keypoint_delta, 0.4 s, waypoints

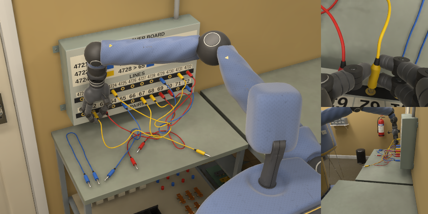R -232 1180 1505, -7 99 11, -84 0 -54, 6, tips 0 -15 176, 15 13 177, -15 14 177. Base. Camera 1312, 2 60 80, 100 -3 0

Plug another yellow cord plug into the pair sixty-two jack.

R497498507494501497505501503t500537477i500471485m500471485
